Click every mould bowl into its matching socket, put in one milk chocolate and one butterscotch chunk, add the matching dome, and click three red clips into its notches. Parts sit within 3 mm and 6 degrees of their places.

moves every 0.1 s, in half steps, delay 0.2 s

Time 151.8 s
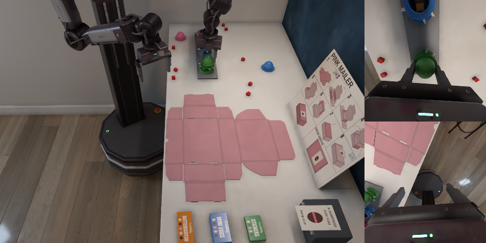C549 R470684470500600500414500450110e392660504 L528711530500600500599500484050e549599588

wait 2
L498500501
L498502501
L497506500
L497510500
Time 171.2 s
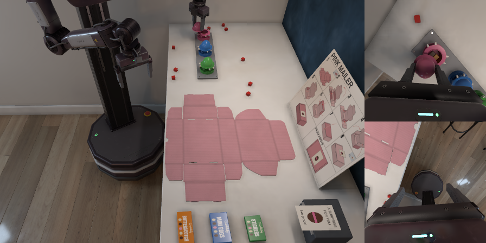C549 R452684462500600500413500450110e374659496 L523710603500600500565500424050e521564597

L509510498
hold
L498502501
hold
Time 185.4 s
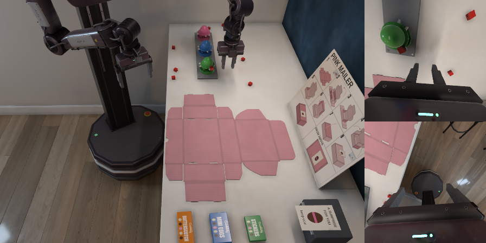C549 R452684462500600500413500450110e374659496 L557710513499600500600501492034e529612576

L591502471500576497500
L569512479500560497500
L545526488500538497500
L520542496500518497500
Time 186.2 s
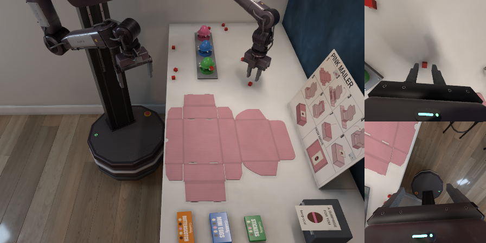C549 R452684462500600500413500450110e373659496 L580719506500600500575500434034e529618550

hold
hold
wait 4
L494496502
hold
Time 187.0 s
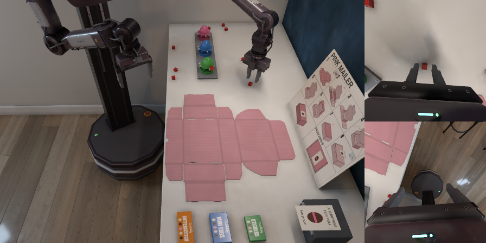C549 R452684462500600500413500450110e374659496 L580720506500600500575500434034e529619550

hold
hold
L494502502500502500500
L494506502500504500500
L494512502
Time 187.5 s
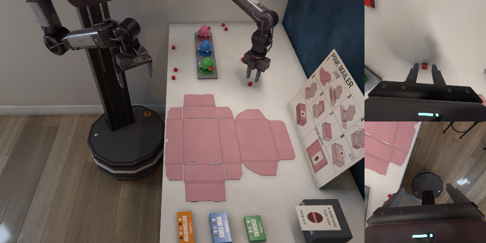C549 R452684462500600500413500450110e374659496 L580720506500600500575500434034e529619550

L496516501
L496514501
L496508501
L497502503
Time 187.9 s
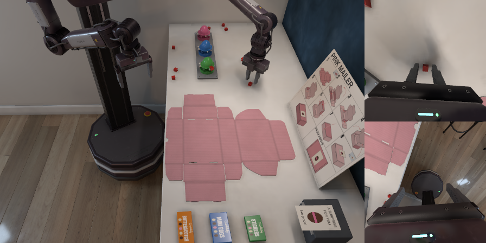C549 R452684462500600500413500450110e374659496 L579724506500600500574500433034e528620548

L496498501500500500466
L496498501
hold
hold
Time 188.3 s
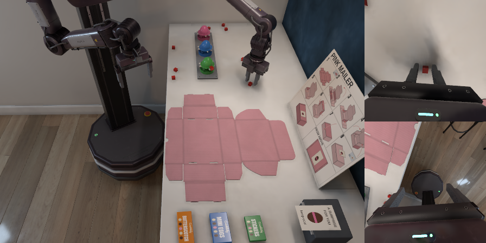C549 R452684462500600500413500450110e374659496 L579725506500600500574500433034e528620547

hold
hold
L496494501
L494486502
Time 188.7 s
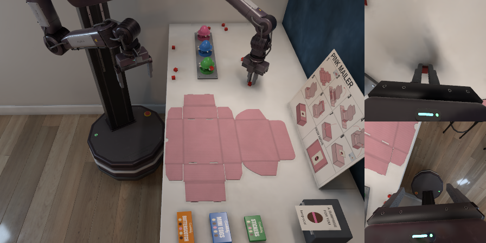C549 R452684462500600500413500450110e374659496 L580725506500600500574500433014e528620547

L491476505
L479456518498498501500
L465434529498494501500
L448430546500492500500
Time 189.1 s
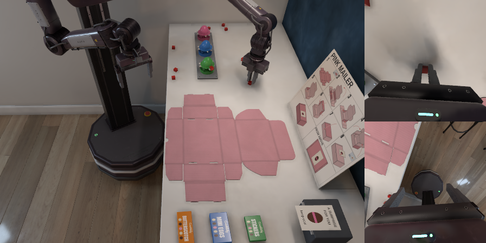C549 R452684462500600500413500450110e374659496 L578720507500600500575500433014e529619554

L432440559500490500500
L419458568500488500500
L411478574500488500500
L408492577500488503500
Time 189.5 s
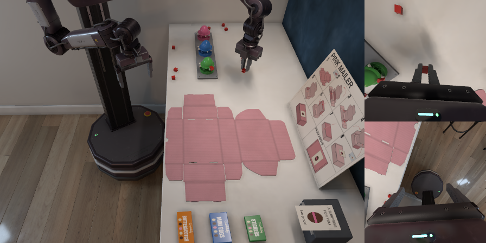C549 R452684462500600500413500450110e374659496 L567708518501600500579499438014e530608578

L405498577500488503500
L410500573498488501500
L417504566498488501500
L437516553501492502500
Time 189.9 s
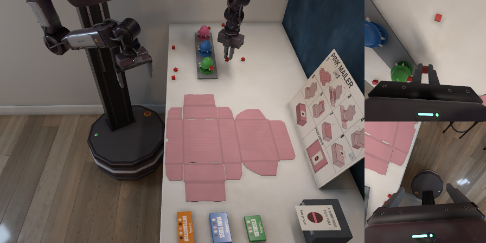C549 R452684462500600500413500450110e374659496 L547707534500600500584500445014e529588590

L462534532500496500500
L482538515500498500500
L492528506
L497512503
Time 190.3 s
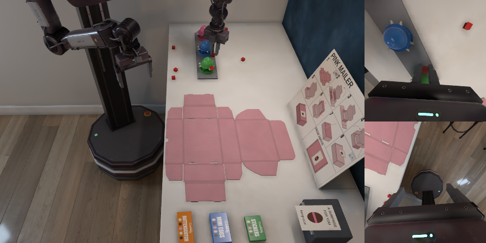C549 R452684462500600500413500450110e374659496 L536712544500600500587500450014e529585591

hold
hold
L498498501
hold
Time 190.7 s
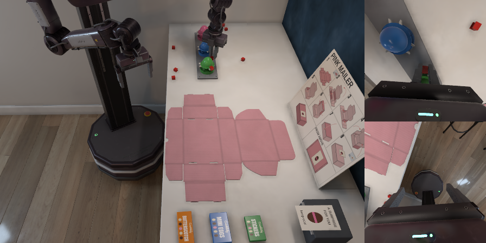C549 R452684462500600500413500450110e374659496 L536715544500600500587500450014e529587591

hold
hold
L497498500
hold
L499498498
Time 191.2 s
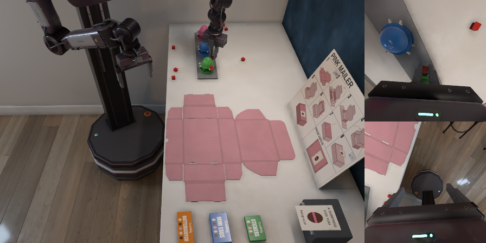C549 R452684462500600500413500450110e374659496 L536715544500600500587500450014e529587591

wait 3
L496498498
L493498495
L491498489
L489498483
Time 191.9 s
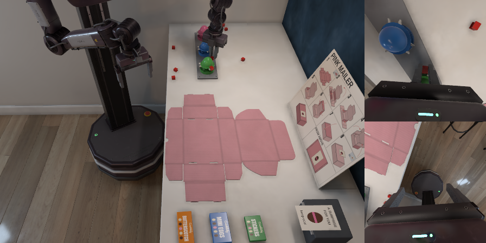C549 R452684462500600500413500450110e374659496 L536715543500600500587500450014e529588591

L487498482
L486498480
L484498477
L484498477
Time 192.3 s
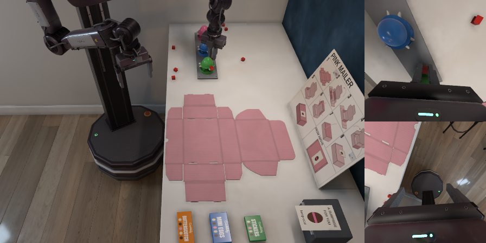C549 R452684462500600500413500450110e374659496 L534715540500600501587500450014e529591591

L482498476
L482498476
hold
L484498477
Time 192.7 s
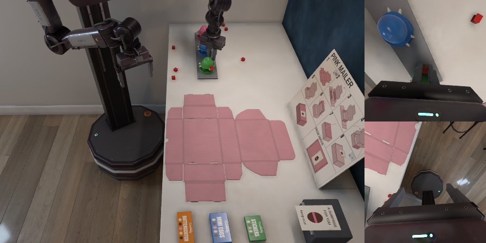C549 R453684463500600500413500450110e374659496 L534715540501600503587500451014e529593590

L487498485493500504500
L492498494
L497498500
L500498503
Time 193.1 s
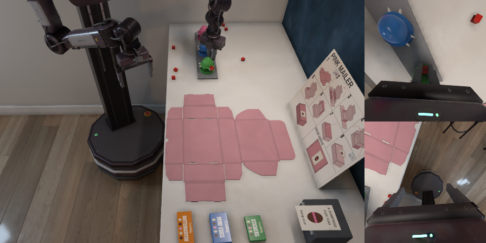C549 R452684462500600500413500450110e374659496 L534715540501600502587500451014e529592590

L501498504
L500498503
hold
hold
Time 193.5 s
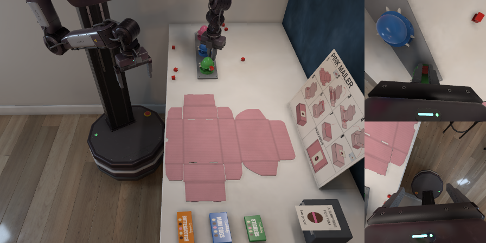C549 R452684462500600500413500450110e374659496 L534715540500600500587500450014e529590590

hold
L500498503502500499510
L501498504502500499508
hold
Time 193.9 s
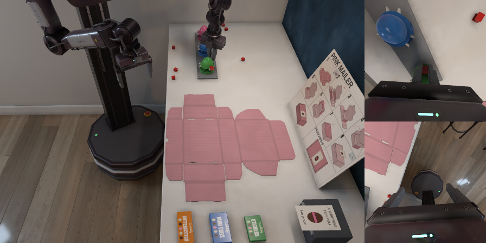C549 R452684462500600500413500450110e374659496 L534715540500600500587500450014e529590591

hold
L499498506
hold
L497496500
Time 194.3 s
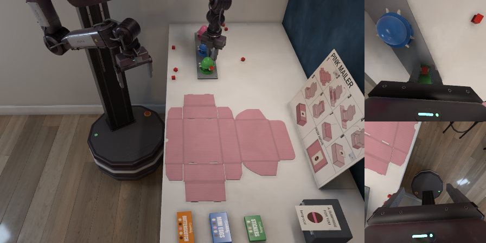C549 R452684462500600500413500450110e374659496 L534715540500600500587500451022e529590591

L497488500
L494478499
L483456496500506500500
L468438487500514500511
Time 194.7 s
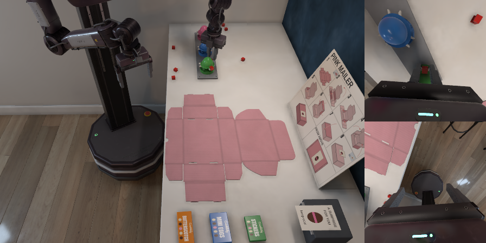C549 R452684462500600500413500450110e374659496 L533712540500600500587500450022e529588591

L444442474500526500500
L420458463500538500500
L405478455500546500500
L398494452500550500500
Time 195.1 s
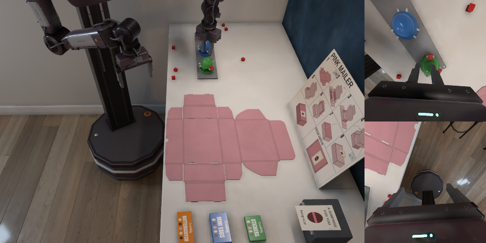C549 R452684462500600500413500450110e374659496 L522702535500600500576500435033e529583591

L395500449500550500500
L396502451500550500500
L401510453500548500500
L409524456500544500500
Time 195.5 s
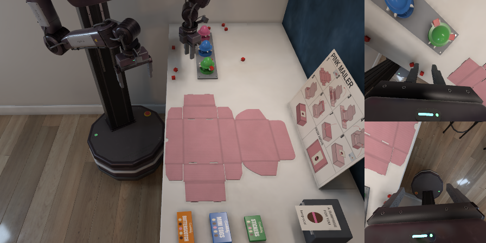C549 R452684462500600500413500450110e374659496 L500701524500600500546500411033e528604587

L431544467500532500500
L454560479500520500500
L475564492500510500500
L492558499
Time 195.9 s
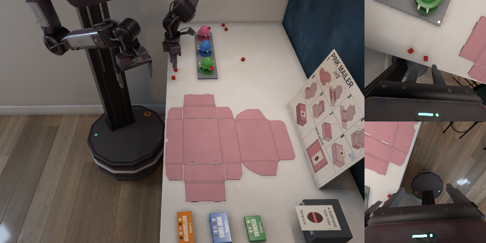C549 R452684462500600500413500450110e374659496 L485710516500600500522500402033e523623578

L498540501
L498520501
hold
L497500500
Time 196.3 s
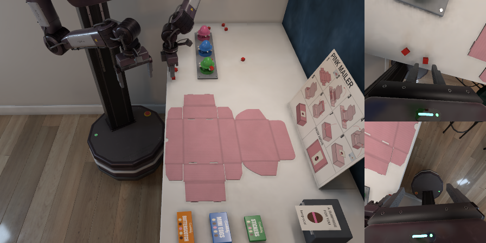C549 R452684462500600500413500450110e374659496 L484720516500600500521500402033e520627578

hold
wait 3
L498502501
L498506501
L498514501
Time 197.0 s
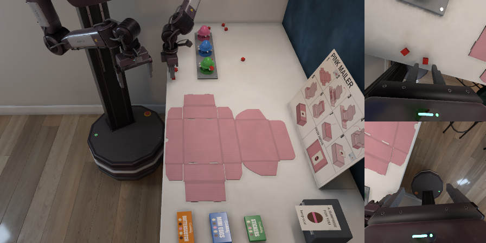C549 R452684462500600500413500450110e374659496 L484720516500600500521500402033e520627578

L497520500
L496516501
L497510500
hold
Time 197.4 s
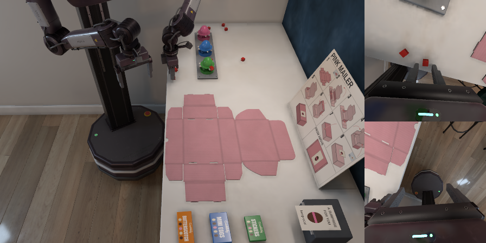C549 R452684462500600500413500450110e374659496 L484724516500600500521500402033e520628578

hold
L498500501
L498500501500500500466
hold
L497498500
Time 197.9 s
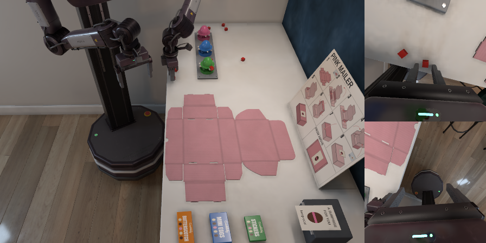C549 R452684462500600500413500450110e374659496 L484725516500600500521500402033e519628578

hold
hold
hold
hold
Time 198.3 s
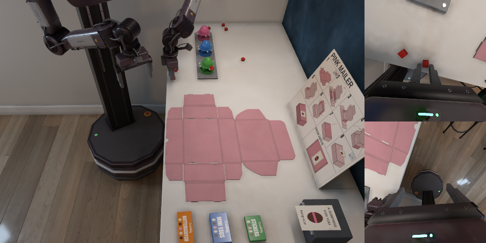C549 R452684462500600500413500450110e374659496 L484725516500600500521500402015e519628578

hold
L498494501
L498486501
L507468505
L522444513500504500500
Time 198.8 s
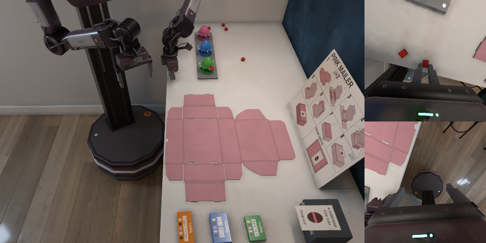C549 R452684462500600500413500450110e374659496 L484723516500600500521500402014e520627579

L546440524500510500500
L570454538500516500500
L584472544500518500500
L587488545500520500500
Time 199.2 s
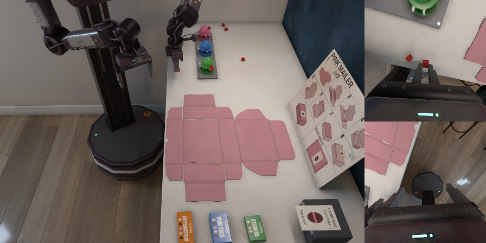C549 R452684462500600500413500450110e374659496 L495712521500600500514500401014e525614584

L576500538500516500500
L551510527500512500500
L528516515
L509518508
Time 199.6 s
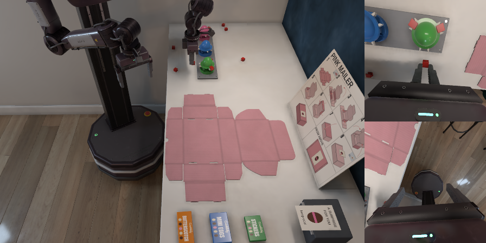C549 R452684462500600500413500450110e374659496 L511712529499600500502500400014e528600589

L498512501
L496504501
L498500501
hold
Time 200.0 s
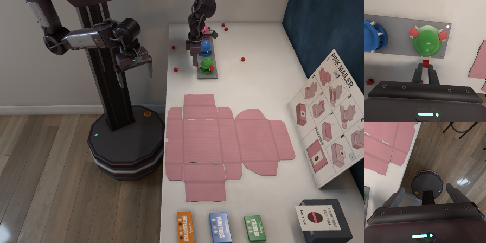C549 R452684462500600500413500450110e374659496 L512715530500600500501500400014e528601589

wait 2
L500498500499502498500
L503498500
L510498502
L517498502
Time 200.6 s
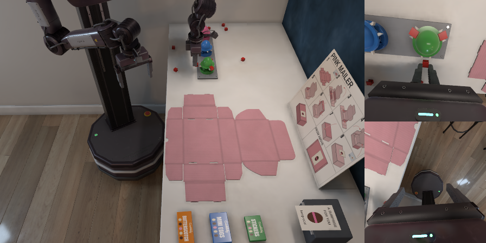C549 R452684462500600500413500450110e374659496 L513715530500600500500500400014e528601589

L520498499
L521498500
L524498501
L531500500
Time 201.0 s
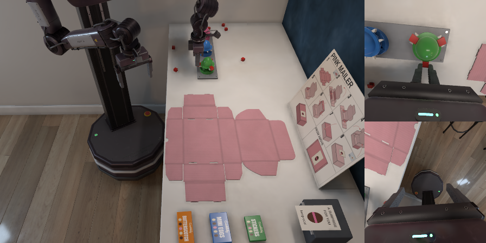C549 R452684462500600500413500450110e374659496 L516715530499600500500500400014e528600589

L526500499
L528500500
hold
hold
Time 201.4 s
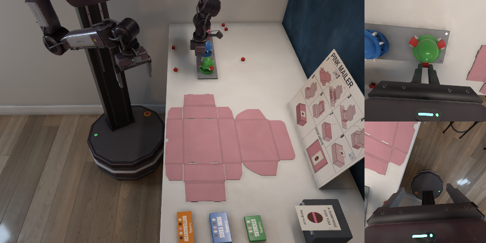C549 R451684462500600500413500450110e374659496 L517715530497600500500500400014e528599589

L518500500
L507500499
L500500500
L494500499
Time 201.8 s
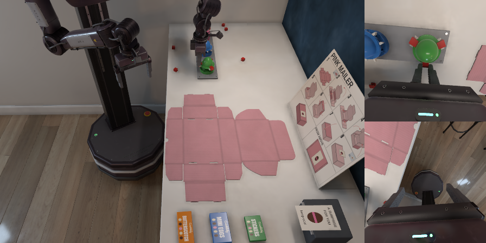C549 R452684462500600500413500450110e374659496 L517715530498600500500500400014e528600589

L494500499
hold
L494498499
hold
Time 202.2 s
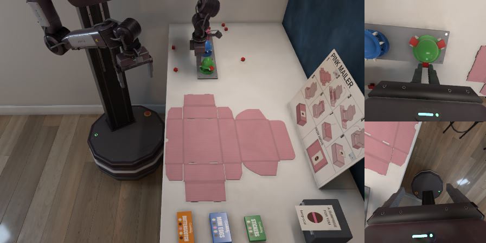C549 R453684462500600500413500450110e374659496 L517715530500600500500500400014e528600589

L494498499500500500500
hold
hold
L494498499500500500510
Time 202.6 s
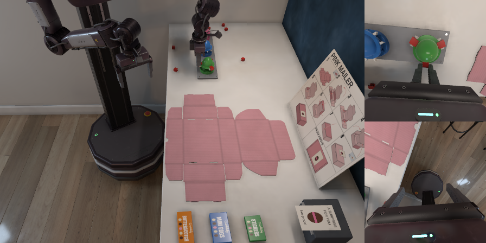C549 R452684462500600500413500450110e374659496 L517715530500600500501500400014e528600589

L494498499500500500508
hold
hold
hold
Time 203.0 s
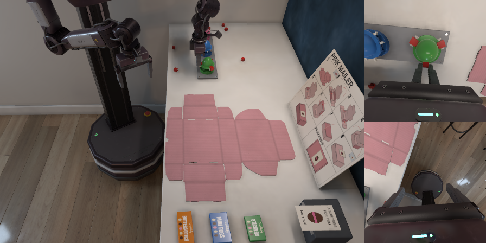C549 R452684462500600500413500450110e374659496 L517715530500600501501501400014e528600589

hold
L496498501
L497486503
L491474502500504500500
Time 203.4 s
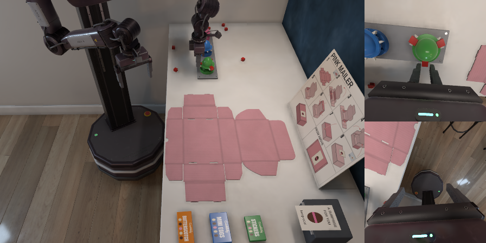C549 R452684462500600500413500450110e374659496 L516715530500600500501500400022e528600589

L470474504500518500500
L444480508499536498511
L412488511500556500500
L392496514500568500500
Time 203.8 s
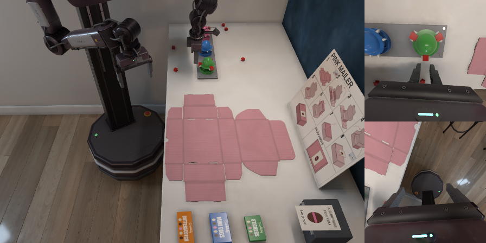C549 R452684462500600500413500450110e374659496 L508710531500600500481500402022e528597589

L398504512500566500500
L418512511500552500500
L450532505500530500500
L478548502500514500500
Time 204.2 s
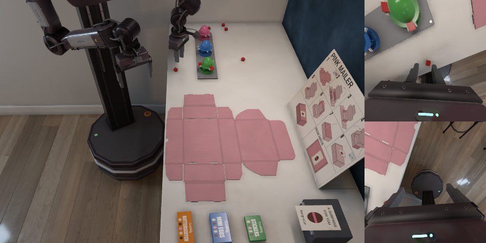C549 R452684462500600500413500450110e374659496 L490711533500600500443500418033e527605589

L494542502
L498526501
L497510500
hold
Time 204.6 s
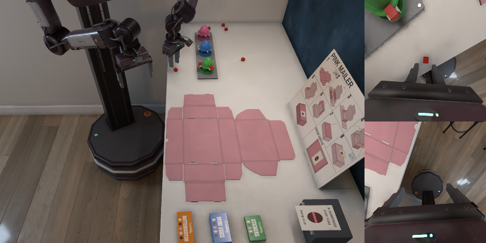C549 R452684462500600500413500450110e374659496 L487720534500600500438500422033e525611589

hold
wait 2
L497502500
L497508500500498500500
L497516500
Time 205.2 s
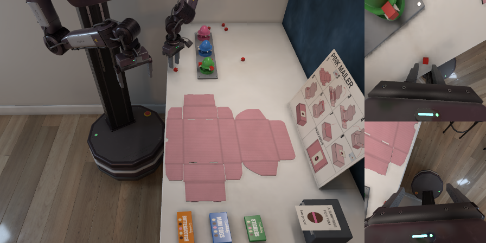C549 R452684462500600500413500450110e374659496 L487720534500600500438500421033e524611589

L497520500
L497516500
L498508501
L498504501
